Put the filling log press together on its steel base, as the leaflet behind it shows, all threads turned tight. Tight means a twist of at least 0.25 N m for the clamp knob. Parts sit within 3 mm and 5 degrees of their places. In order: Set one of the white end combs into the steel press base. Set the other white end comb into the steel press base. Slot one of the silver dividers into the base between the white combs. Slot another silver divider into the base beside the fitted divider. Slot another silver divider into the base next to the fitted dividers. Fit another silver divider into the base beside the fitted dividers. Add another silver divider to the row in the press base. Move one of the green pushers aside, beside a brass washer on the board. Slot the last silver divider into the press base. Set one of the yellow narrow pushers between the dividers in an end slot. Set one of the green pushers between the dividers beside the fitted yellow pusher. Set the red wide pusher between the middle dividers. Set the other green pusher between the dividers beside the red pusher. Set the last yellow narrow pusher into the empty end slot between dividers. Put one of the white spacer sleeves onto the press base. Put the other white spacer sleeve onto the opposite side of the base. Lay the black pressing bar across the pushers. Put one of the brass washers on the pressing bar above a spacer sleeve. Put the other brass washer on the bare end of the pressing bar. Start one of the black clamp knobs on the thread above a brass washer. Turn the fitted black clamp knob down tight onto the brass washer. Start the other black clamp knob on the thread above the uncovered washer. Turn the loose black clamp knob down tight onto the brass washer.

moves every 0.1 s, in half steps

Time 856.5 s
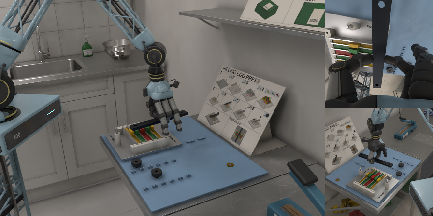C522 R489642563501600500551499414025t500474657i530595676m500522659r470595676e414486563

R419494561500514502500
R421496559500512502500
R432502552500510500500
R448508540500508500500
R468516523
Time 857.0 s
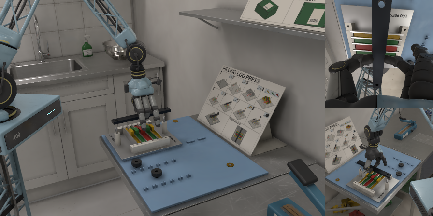C522 R471643576501600499542499409025t500474657i530595676m500522659r470595677e400482569

R486520511
R495518503500500502500
R498510500
R500504498
R500500498
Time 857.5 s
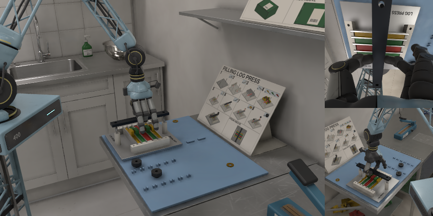C522 R470646577500600500542500409025t500474657i530595676m500522659r470595677e402484571

hold
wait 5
R502502500497500497500
R502504500495500497500
R500506500
R500504498
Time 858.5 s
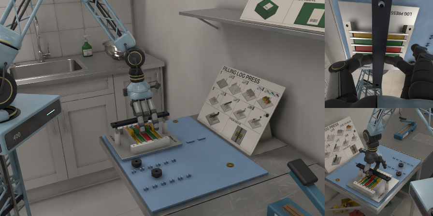C522 R471647577501600498542497409025t500474657i530595676m500522659r470595677e402485573

R500504498
R498504500
R500504500
R500506498
R500508498
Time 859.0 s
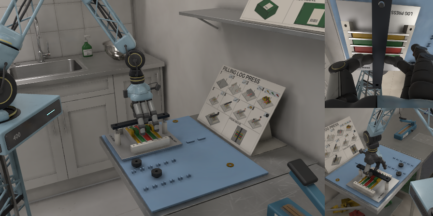C522 R471649577501600498542497409025t500474657i530595676m500522659r470595677e403486573

R500508500
R500508500
R500508500
R500510500
R500510500
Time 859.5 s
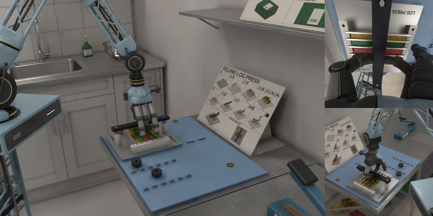C522 R471652577501600498542497409025t500474657i530595676m500522659r470595677e405487574

R500508498
R500508498
R498508500
R500506500
R500502500
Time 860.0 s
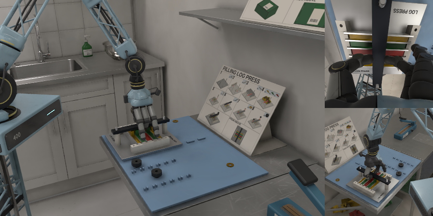C522 R471655577501600497542497409025t500474657i530595676m500522659r470595677e407489575

hold
hold
R500500498t500514493m500476487
R500502498t500505498m500491497
Rt500499500m500499500
Rm500500499
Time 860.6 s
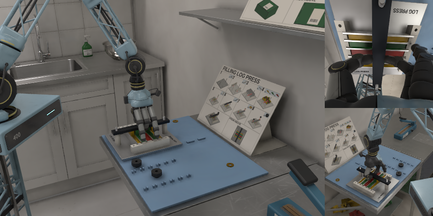C522 R471655577501600498542497409027t500473657i530595676m500523660r470595677e407489575

Rm500500499
Rt500499499m500500499
Rt500497499m500502499
Rt500494501i500510495m500506500r500510495
Rt500494501i500517491m500506500r500517491
Rt500497501i500517490m500504500r500522486
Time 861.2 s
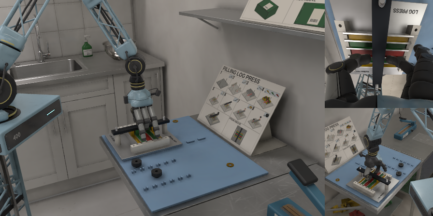C522 R471655577501600498542497409038t500467658i530604672m500529660r470604672e407489575

Rt500501500i500516489m500501500r500518487
Rt500501500i500513490
Rt500501500i500510492r500507494
R500490500i500506495
R500480500t500502500m500499500r500503497
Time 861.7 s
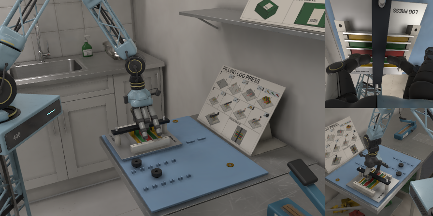C522 R471655577501600498542497409040t500467658i530622659m500530660r470622659e406488575

R506466509m500498500r500501499
R517458523t500503499i500497502m500495498r500497502
R535462547t500500501i500501499m500499500r500501500
R552474568
R563488580
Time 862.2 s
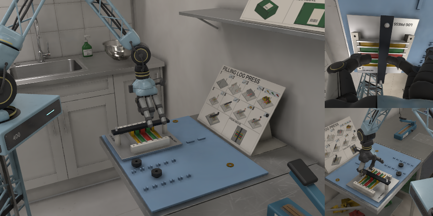C522 R478645586501600498542497409035t500469658i530624657m500528659r470624657e403488577

R566498584502500502500
R566504584e528548543
R565508582t500501499
R562516585502500500500
R563522580
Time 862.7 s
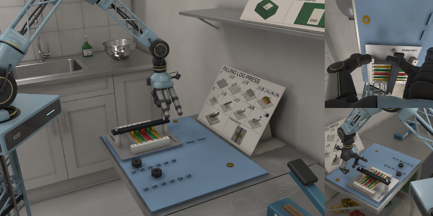C522 R493646606500600498541498409036t500469658i530625657m500528660r470625657e410502589

R562534576504500499500
R557546571
R543556554
R528558535
R514548517
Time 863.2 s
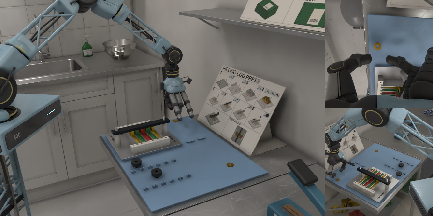C522 R508659625499600499541499409035t500470658i530625657m500528660r470625657e421519597

R508536507
R502524502
R500514502
R500506500
hold
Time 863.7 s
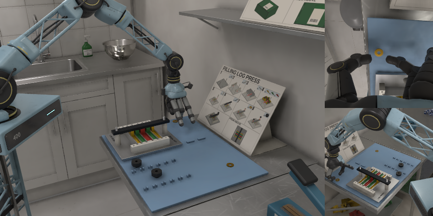C522 R509665626500600500541500409035t500470658i530625657m500528660r470625657e423524599

hold
hold
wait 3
R500510498
R500520498
R500524500502500502500
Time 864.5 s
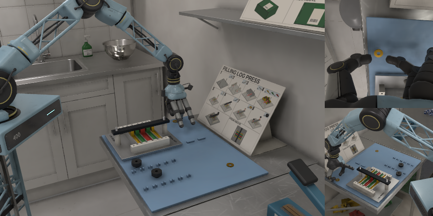C522 R509668626500600500541500409035t500470658i530625657m500528660r470625657e424525599

R500520500
R502516498
R500512500
R498508502e496508509
R498504500e496508509
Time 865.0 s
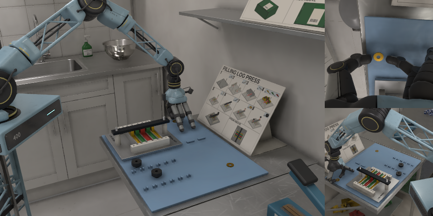C522 R509672626499600501541501409035t500470658i530625657m500528660r470625657e425527599

R498504500e499504504
R502504498e502502500
hold
Rm500501501
Rt500503500m500497501
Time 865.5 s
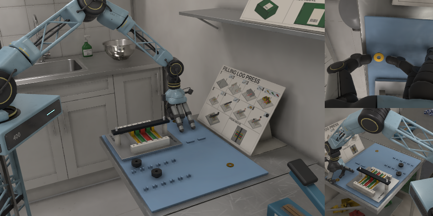C522 R509672626499600501541501409035t500470657i530625657m500528659r470625657e425528600

Rt500505501m500496501
Rm500496501
Rt500504500m500495500
Rt500503500m500495500
Rt500503500m500495500
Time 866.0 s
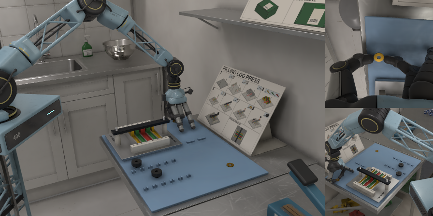C522 R509672626499600501541501409024t500474658i530625657m500522660r470625657e425528600

Rt500503500m500495500
Rt500504500m500495500
Rm500495500
Rt500500499i500499501m500498499r500499501
Rt500502498i500494505m500495497r500495504
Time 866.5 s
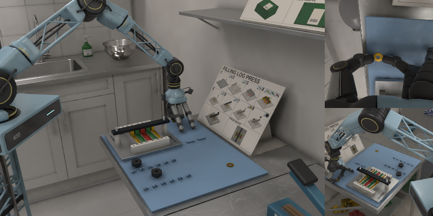C522 R509672626499600501541501409020t500476659i530625657m500519661r470625657e425528600

Ri500493506r500493506
Rt500504499i500492506m500495498r500493506
Ri500492506r500492506
R498500500
R498500500t500504498i500492506r500492506
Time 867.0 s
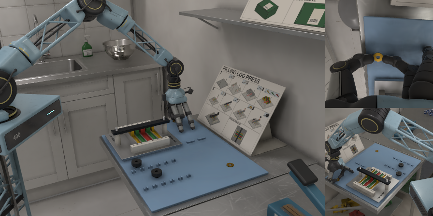C522 R509672626500600500541500409020t500476658i530618662m500518660r470618662e425528600

R498500500
R498500500i500492505r500492506
R497498503i500492505r500492506
Ri500492505r500492505
R498500502i500492505r500493505
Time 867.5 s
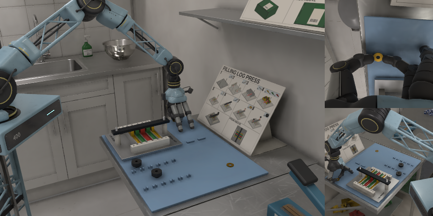C522 R509671626500600500541500409019t500476658i530612667m500519660r470613667e424527600

R498498502
Ri500493505r500493505
Ri500493504r500496503
Ri500492505
Ri500492505r500499500
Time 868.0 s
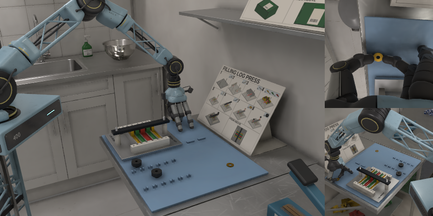C522 R509671626500600500541500409019t500476658i530608669m500519660r470611669e424527600

hold
R498498500502500502500
R498488502i500493504r500495503
R498474502r500493504
R500458500
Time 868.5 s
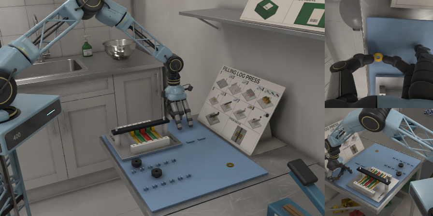C522 R509668626500600500541500409019t500476658i530602673m500519660r470606670e424525599

R497438495i500498501m500494497r500495503
R489424488r500496502
R477418480
R466426469
R455436457
